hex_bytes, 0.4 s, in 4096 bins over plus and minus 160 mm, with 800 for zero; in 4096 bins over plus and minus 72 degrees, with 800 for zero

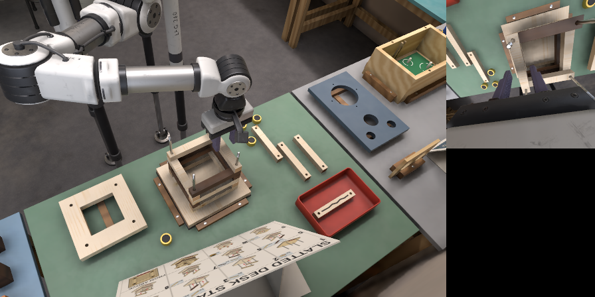R 45 669 471, 0 100 0, -85 0 -52, 38. Base. Camera 841, 5 83 56, 100 -6 0

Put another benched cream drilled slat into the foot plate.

8447155B1800800800A6C800800800
